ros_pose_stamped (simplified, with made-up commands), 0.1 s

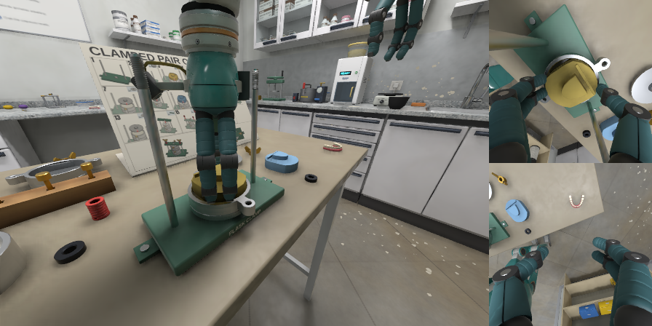R 378 -516 251, 1 0 -100, -8 -100 0, 67, tips 0 -43 145, 12 41 147, -12 41 147. L 383 -128 62, 1 0 -100, 92 -38 1, 73, tips 0 48 145, 12 -43 147, -12 -43 147. Base. Head -32 24. Camera 184 -48 175, 78 -48 -41, -52 -85 0
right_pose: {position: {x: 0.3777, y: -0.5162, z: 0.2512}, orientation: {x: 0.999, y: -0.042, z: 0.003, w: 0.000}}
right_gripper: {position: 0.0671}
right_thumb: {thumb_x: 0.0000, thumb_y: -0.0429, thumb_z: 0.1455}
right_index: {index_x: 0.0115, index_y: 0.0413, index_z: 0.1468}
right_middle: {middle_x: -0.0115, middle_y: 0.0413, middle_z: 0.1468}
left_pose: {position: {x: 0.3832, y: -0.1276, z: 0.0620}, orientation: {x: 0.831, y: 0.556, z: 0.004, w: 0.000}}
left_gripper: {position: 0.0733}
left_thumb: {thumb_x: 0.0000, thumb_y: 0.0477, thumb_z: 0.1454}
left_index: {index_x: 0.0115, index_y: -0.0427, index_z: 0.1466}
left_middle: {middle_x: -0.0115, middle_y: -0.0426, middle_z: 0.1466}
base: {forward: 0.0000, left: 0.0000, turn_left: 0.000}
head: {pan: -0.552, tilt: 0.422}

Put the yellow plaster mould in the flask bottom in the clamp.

right_pose: {position: {x: 0.3776, y: -0.5161, z: 0.2512}, orientation: {x: 0.999, y: -0.042, z: 0.003, w: 0.000}}
right_gripper: {position: 0.0678}
right_thumb: {thumb_x: 0.0000, thumb_y: -0.0437, thumb_z: 0.1459}
right_index: {index_x: 0.0115, index_y: 0.0417, index_z: 0.1468}
right_middle: {middle_x: -0.0115, middle_y: 0.0417, middle_z: 0.1468}
left_pose: {position: {x: 0.3832, y: -0.1277, z: 0.0588}, orientation: {x: 0.831, y: 0.556, z: 0.004, w: 0.001}}
left_gripper: {position: 0.0583}
left_thumb: {thumb_x: 0.0000, thumb_y: 0.0291, thumb_z: 0.1434}
left_index: {index_x: 0.0115, index_y: -0.0280, index_z: 0.1447}
left_middle: {middle_x: -0.0115, middle_y: -0.0280, middle_z: 0.1448}
